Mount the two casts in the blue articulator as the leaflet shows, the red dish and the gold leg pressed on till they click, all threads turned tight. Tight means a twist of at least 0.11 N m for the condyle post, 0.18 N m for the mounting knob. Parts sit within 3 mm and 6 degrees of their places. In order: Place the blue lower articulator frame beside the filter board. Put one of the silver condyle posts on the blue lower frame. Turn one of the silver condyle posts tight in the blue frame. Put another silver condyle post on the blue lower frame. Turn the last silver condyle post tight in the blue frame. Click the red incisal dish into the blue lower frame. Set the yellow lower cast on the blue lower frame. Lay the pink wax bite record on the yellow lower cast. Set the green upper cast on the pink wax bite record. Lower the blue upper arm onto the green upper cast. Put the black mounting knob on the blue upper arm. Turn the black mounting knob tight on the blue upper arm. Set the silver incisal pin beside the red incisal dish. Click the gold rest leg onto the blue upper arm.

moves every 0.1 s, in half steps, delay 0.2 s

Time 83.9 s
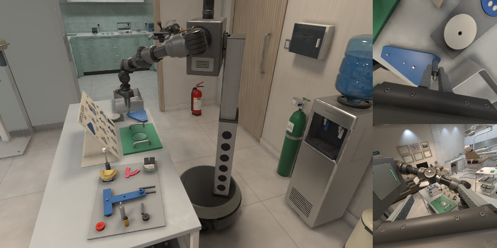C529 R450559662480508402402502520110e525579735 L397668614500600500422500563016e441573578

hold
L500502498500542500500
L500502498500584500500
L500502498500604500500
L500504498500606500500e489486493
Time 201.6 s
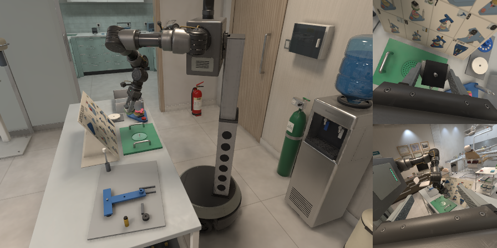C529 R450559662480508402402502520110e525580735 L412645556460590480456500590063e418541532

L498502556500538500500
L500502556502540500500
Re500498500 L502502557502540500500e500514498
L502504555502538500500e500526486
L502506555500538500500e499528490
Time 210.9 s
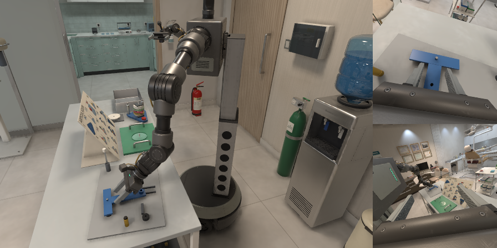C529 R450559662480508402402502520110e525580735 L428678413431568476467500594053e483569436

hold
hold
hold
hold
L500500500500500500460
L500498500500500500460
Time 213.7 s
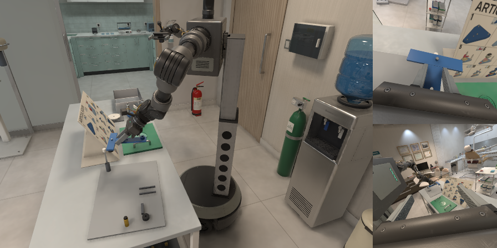C529 R450559662480508402402502520110e525580735 L421643468427568491488500599035e490549430

L490480620500534500500
L492480620502538500500e460522516
L492482620502540500500e456522519
L490484622500540500500
L494488622500540498500
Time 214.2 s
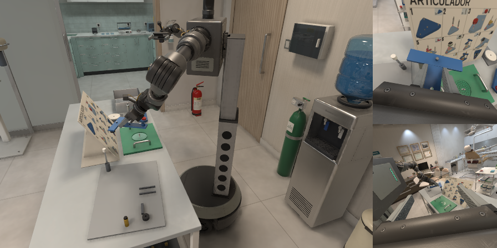C529 R450559662480508402402502520110e525580735 L419638495428568510514501599035e482556433

L494488618500538500500
L494490618500538500500
L494492620502536500500
L494492620500534500500e417520559
L494494620500532500500e414516569
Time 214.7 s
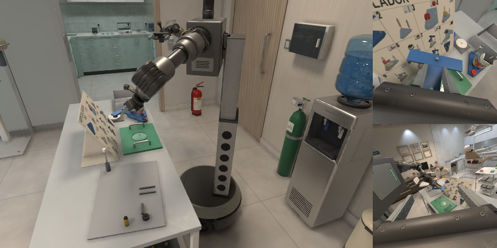C529 R450559662480508402402502520110e525580735 L417635529437568536550500586035e467563441

L494496618500530498500e415514575
L496498618500526498500e418516581
L495500616500524500500e421514590
L495502616500520500500e427512596
L495506614500516500500e434514601
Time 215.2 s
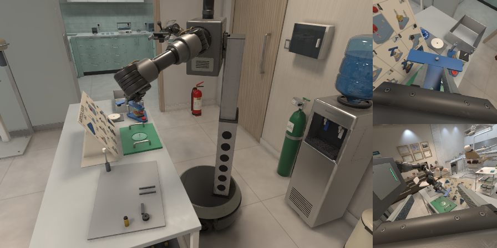C529 R450559662480508402402502520110e525580735 L416634560450568553572500569035e446568459

L495508616500514500500e441516606
L493514614500510500500e449518607
L493516612500508500500e459520608
L493524610e470526607
L492530604500504500500e482530603
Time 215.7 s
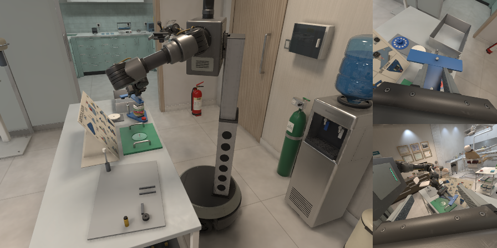C529 R450559662480508402402502520110e525579735 L414636587457568559581500559035e430572485

L494540590e492534590
L496546566e500534566
L497548540
L498544516
L500532502
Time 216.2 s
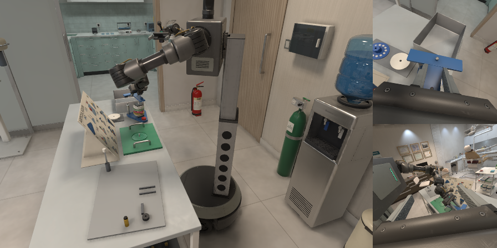C529 R450559662480508402402502520110e525580735 L412645614460569560583500556035e425580510

hold
L500502498
hold
hold
L500502498
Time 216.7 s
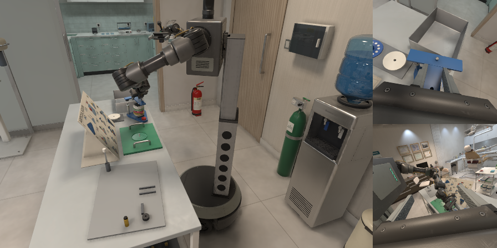C529 R450559662480508402402502520110e525580735 L412652617459568561583500556035e427584513

L500504498
L500508500
L500512500
L500514500
L502514498
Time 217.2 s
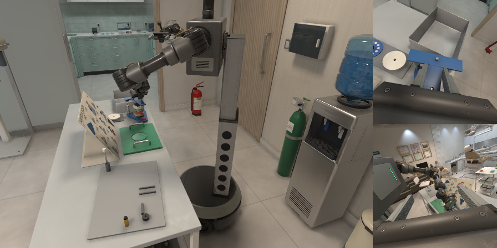C529 R450559662480508402402502520110e525580735 L412653617459569560583500556035e427585513

L502514498
L500514498
L500512500
L500512500
hold
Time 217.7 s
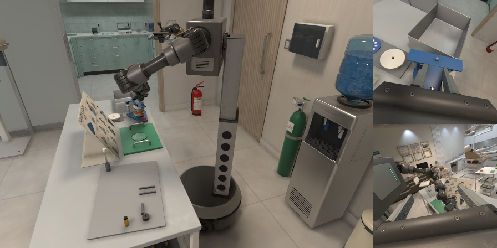C529 R450559662480508402402502520110e525580735 L412657617459569560583500556035e429587513

hold
hold
L500504500500500500511
hold
hold
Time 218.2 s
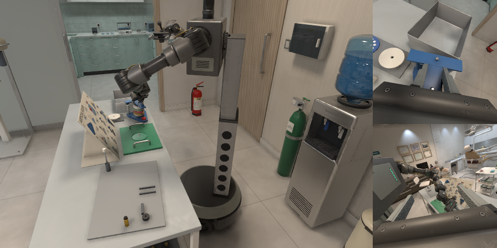C529 R450559662480508402402502520110e525580735 L412659617460569560583500556035e429588514

hold
L500496498
L507480489
L513462477502498500500
L515448461503494494500
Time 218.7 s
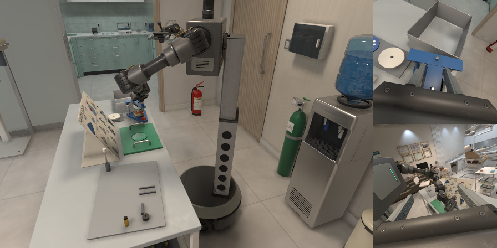C529 R450559662480508402402502520110e525580735 L412659617460569560583500556046e429588514

L512442447503490488500
L501446426504484482500
L488454408503480478500e497448421
L480462395503476474500e504444416
L476470393505474474500e512446413
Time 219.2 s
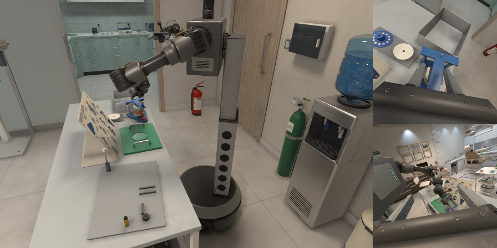C529 R450559662480507402402502520110e525580735 L414646603460571559577491563046e428581501

L477478389505474474500
L477480387503474474500
L481484387503474474500
L483486387503474476500
L485488386503472476500
